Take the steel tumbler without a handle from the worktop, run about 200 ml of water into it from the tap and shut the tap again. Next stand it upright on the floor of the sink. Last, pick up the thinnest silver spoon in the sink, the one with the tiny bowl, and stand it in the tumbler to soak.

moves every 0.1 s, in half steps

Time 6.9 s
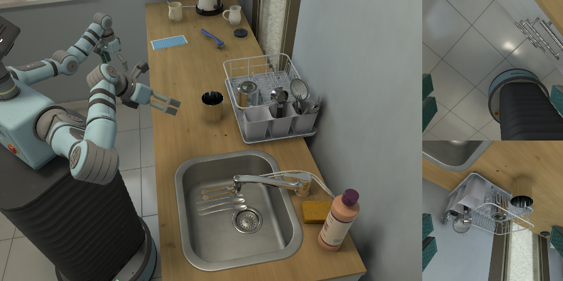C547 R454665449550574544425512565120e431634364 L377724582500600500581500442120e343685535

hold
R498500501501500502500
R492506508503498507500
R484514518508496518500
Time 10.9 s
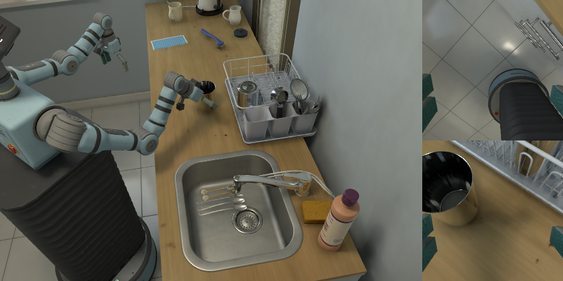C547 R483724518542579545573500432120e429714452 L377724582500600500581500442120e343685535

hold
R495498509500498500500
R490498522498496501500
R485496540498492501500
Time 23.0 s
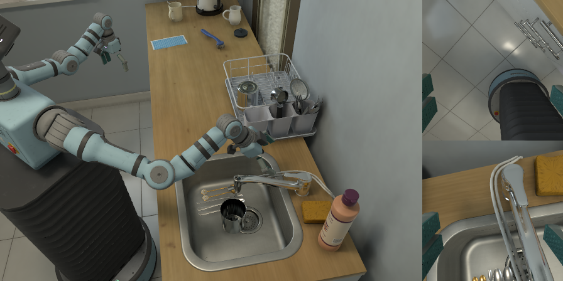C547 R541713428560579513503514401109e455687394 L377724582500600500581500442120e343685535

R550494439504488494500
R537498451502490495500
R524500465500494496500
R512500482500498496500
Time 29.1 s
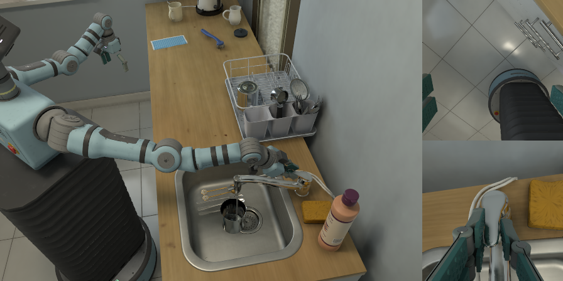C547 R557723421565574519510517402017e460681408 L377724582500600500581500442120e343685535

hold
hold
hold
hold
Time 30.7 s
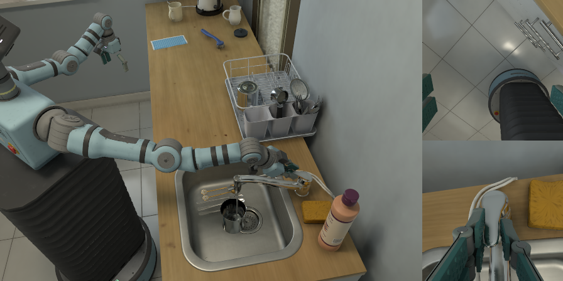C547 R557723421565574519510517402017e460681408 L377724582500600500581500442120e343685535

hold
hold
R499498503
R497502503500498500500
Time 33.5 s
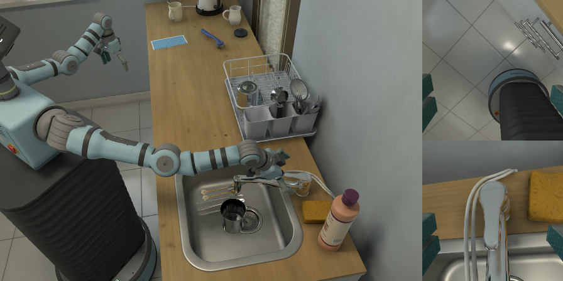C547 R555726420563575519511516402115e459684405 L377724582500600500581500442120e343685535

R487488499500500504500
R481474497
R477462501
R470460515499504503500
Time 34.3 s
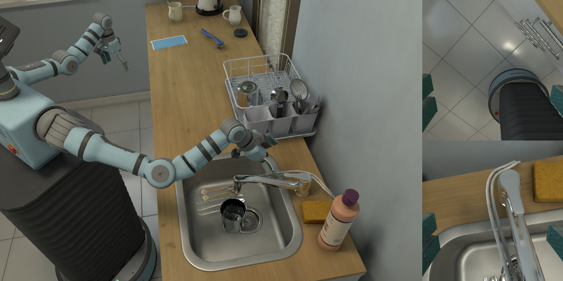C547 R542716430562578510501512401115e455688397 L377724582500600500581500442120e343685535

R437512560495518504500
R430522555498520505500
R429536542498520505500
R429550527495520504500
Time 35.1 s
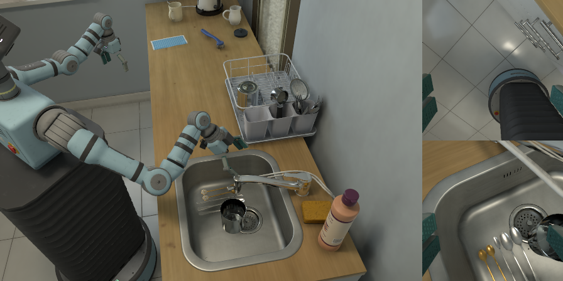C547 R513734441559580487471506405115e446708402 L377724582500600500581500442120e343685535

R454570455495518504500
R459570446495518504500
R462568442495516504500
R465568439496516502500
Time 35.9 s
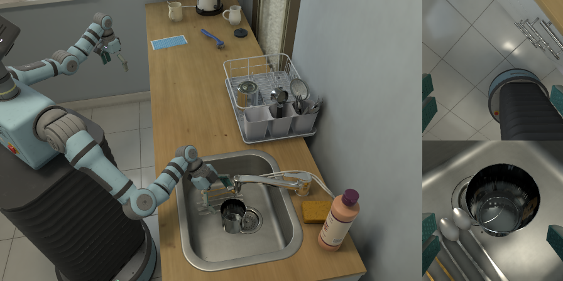C547 R498762418552580470450500413115e435712385 L377724582500600500581500442120e343685535

R491516484
R497506493
hold
hold
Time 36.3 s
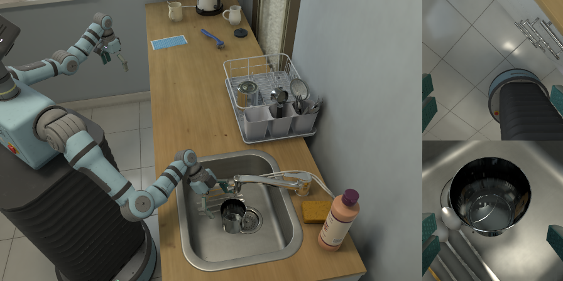C547 R497764416551580468449499414115e434712384 L377724582500600500581500442120e343685535

R504504498
R511510495
R521516489
R530522483501502497500
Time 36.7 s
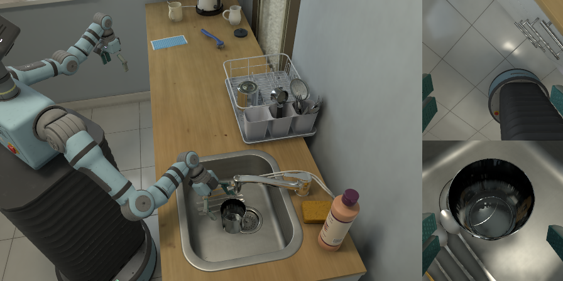C547 R500767415551580468449499414115e435713385 L377724582500600500581500442120e343685535

R533526481
R533526481
R529524485
R521518489
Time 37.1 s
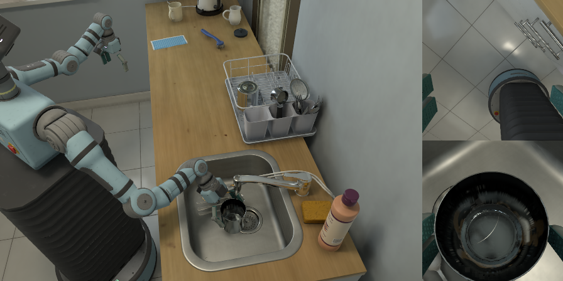C547 R507773411551580468448499415115e435714388 L377724582500600500581500442120e343685535

R514512492
R509506496
R504502498499500498500
hold
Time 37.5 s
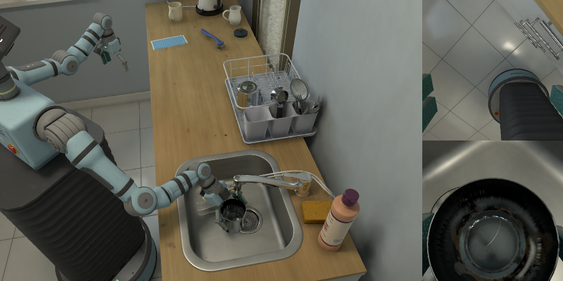C547 R509774410552579468448500415115e435715389 L377724582500600500581500442120e343685535

hold
hold
hold
R500500500500500500467
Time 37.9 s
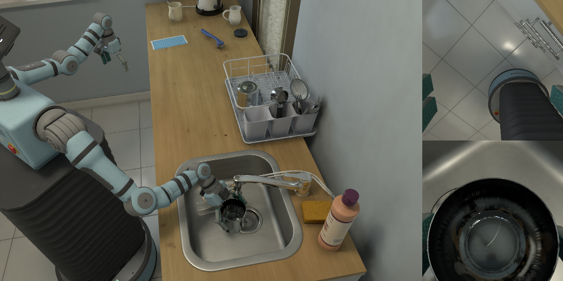C547 R509774410552579468448500415115e435715389 L377724582500600500581500442120e343685535

hold
hold
hold
hold
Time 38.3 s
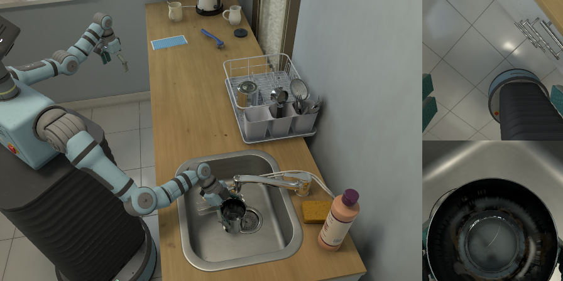C547 R509774410552579468448500415091e435715390 L377724582500600500581500442120e343685535

hold
hold
hold
hold
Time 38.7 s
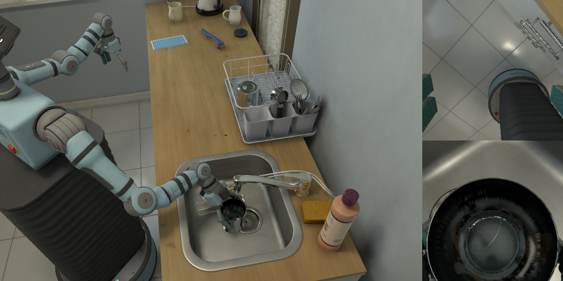C547 R509774410552579468448500415090e435715390 L377724582500600500581500442120e343685535

hold
R500496500
R500490500
R500484500502498499500
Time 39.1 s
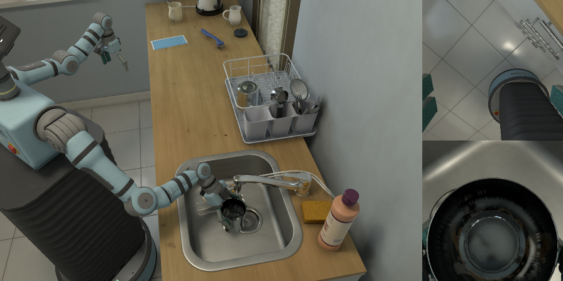C547 R509774410552579468448500415090e436714389 L377724582500600500581500442120e343685535

R499482498501498497500
R499486498
R500490500
hold
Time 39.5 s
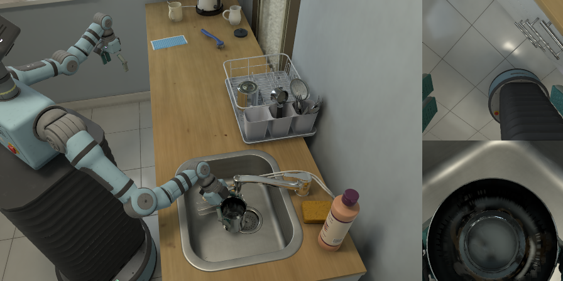C547 R509771409553579469448501414090e436713387 L377724582500600500581500442120e343685535

hold
hold
hold
hold
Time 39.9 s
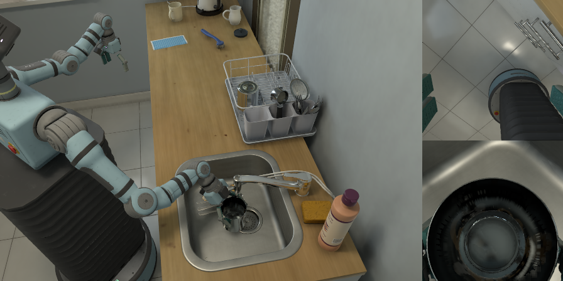C547 R510771409553579469448501414090e436713387 L377724582500600500581500442120e343685535

hold
hold
hold
R496498495500502500500
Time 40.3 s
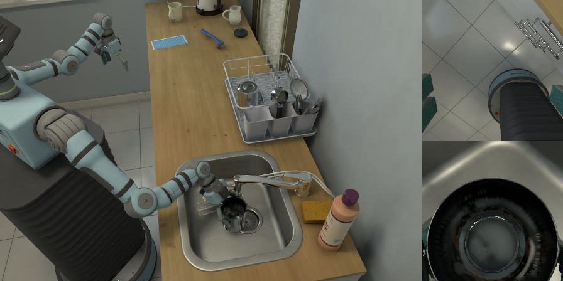C547 R510771409553579469448501414090e436713387 L377724582500600500581500442120e343685535

R495498489500506500500
R491496480500510500500
R486496469500514500500
R484496459500518500500
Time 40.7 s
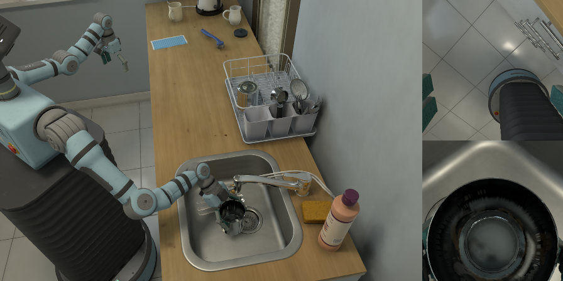C547 R508771405551579465442501418090e436711385 L377724582500600500581500442120e343685535

R482496449498522501500
R479498446498524501500
R479498448498524501500
R482500453498522501500
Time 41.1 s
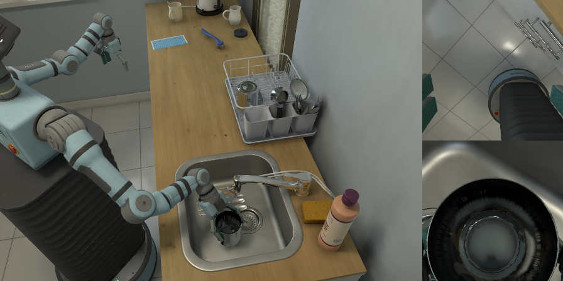C547 R504771395545579458431500428090e437706380 L377724582500600500581500442120e343685535

R483502462500518500500
R487504471500512500500
R492506482498508501500
R497508493
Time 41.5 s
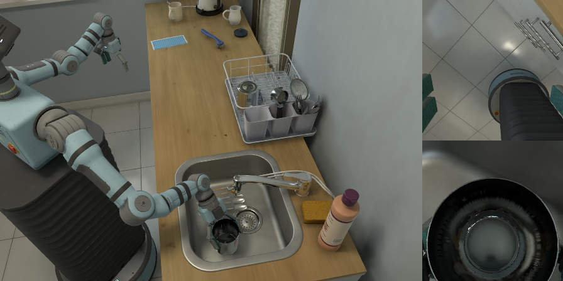C547 R501773387539579452422500437090e437705378 L377724582500600500581500442120e343685535

R497508499
R498504501
R498502501
hold
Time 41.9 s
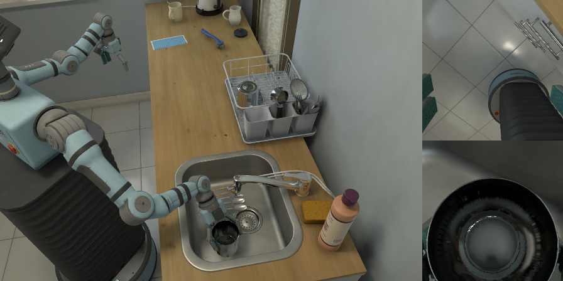C547 R501774386538579452422499437090e436706379 L377724582500600500581500442120e343685535

hold
R500500500500500500519
hold
hold
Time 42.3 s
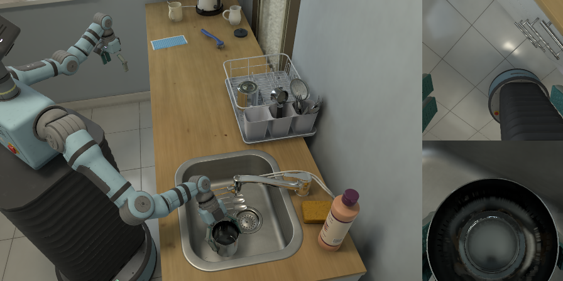C547 R501774386538579452422499437108e436706379 L377724582500600500581500442120e343685535

hold
hold
hold
R497496503
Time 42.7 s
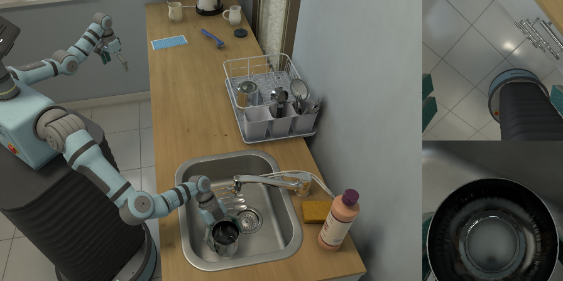C547 R501774386538579452422499437110e436706379 L377724582500600500581500442120e343685535

R494492507
R489484514
R481472521
R477464532501498502500
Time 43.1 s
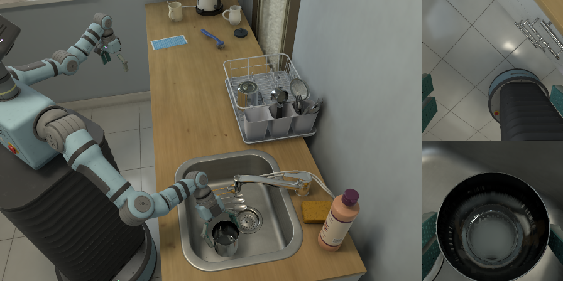C547 R499772389538579452422500437110e437704377 L377724582500600500581500442120e343685535

R473462542502492505500
R470470552503484512500
R473480564504476520500
R479490568506468524500
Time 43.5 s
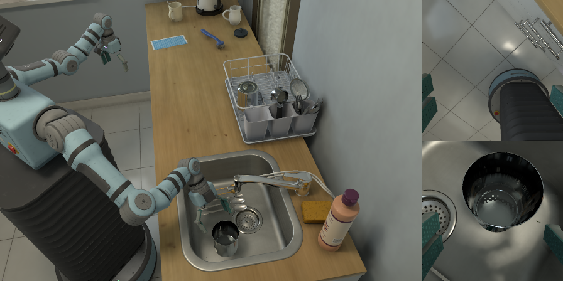C547 R493764401538583459431496428110e439701377 L377724582500600500581500442120e343685535

R486500567509462525500
R491506565510460524500
R496508561510462524500
R498510555510462522500
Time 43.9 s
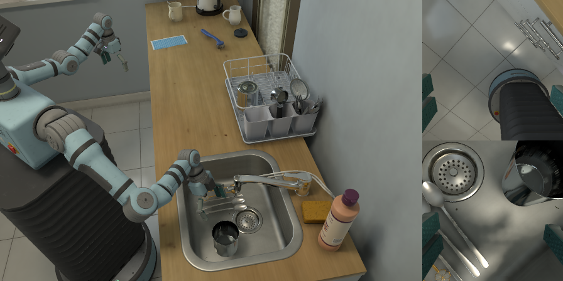C547 R490765415532591474455490411110e439704380 L377724582500600500581500442120e343685535

R499512553509464520500
R498512551509464520500
R500510550511464519500
R499510548511464519500
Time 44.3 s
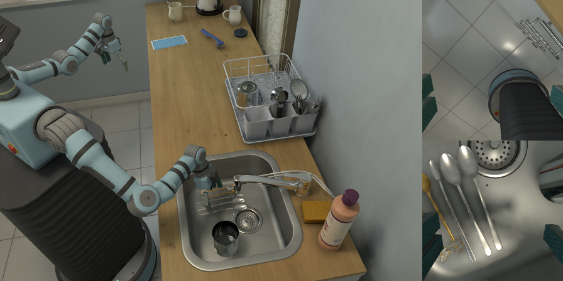C547 R490767426522597487483491402110e440708386 L377724582500600500581500442120e343685535

R498510546511466519500
R498508545510466518500
R497506538508470514500
R498506529507478510500
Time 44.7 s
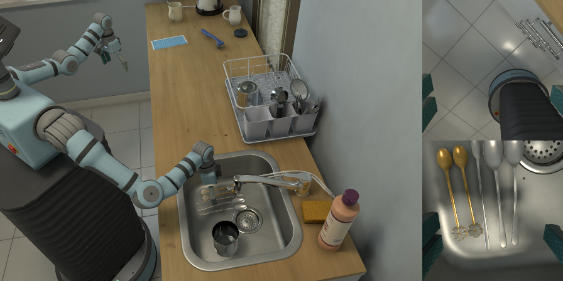C547 R490769435512599497506496400110e441711394 L377724582500600500581500442120e343685535

R497504519505486507500
R500502509503492503500
R500500504
hold
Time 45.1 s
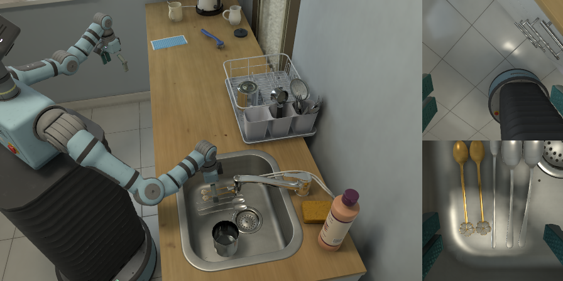C547 R489770439507600501516500401110e441712396 L377724582500600500581500442120e343685535

hold
hold
R499500498500500500460
R499500498500500500460
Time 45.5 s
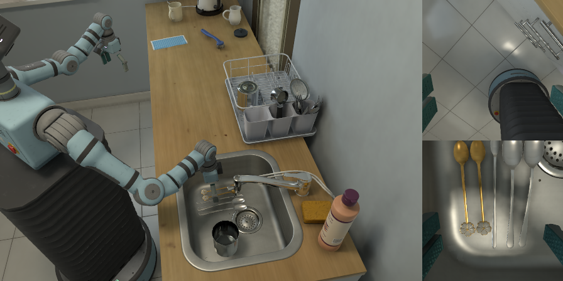C547 R489770438507600501516500401109e441712396 L377724582500600500581500442120e343685535

R500500500500500500460
R500498500500500500460
R500498500500500500460
R500500500500500500460
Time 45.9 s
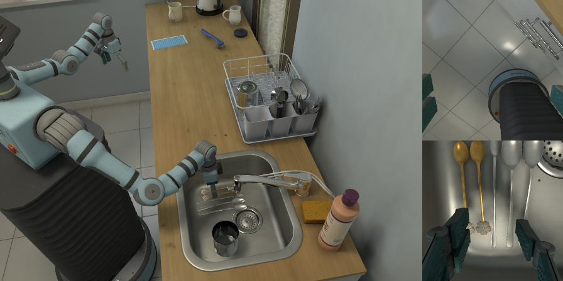C547 R489770438507600501516500401044e442712396 L377724582500600500581500442120e343685535

R500500500500500500468
hold
hold
hold
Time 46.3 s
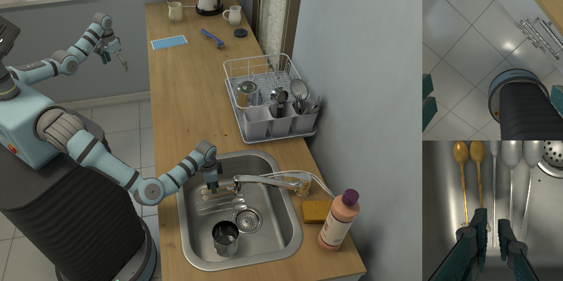C547 R490770438507600501516500401012e441712396 L377724582500600500581500442120e343685535

R500504500
R500514500
R501528497
R503540497
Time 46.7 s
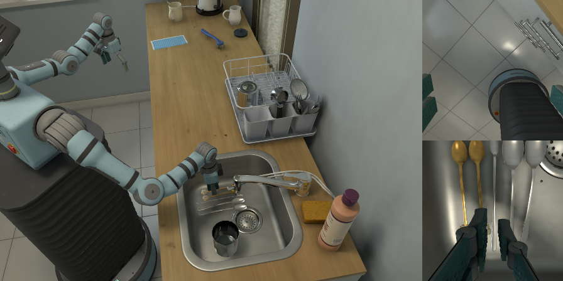C547 R490773438507600501516500401012e441713397 L377724582500600500581500442120e343685535

R501546497501500502500
R502544499
R502538499
R502530499
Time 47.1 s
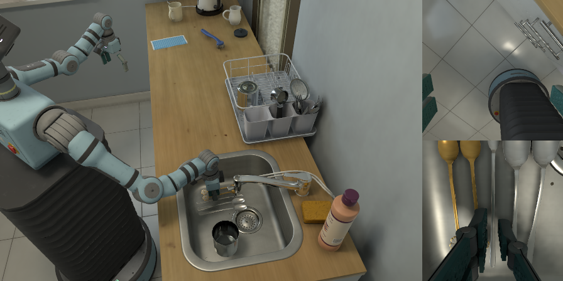C547 R490783438506600502516501401012e439716402 L377724582500600500581500442120e343685535

R502520499
R500512500
R501506502
hold
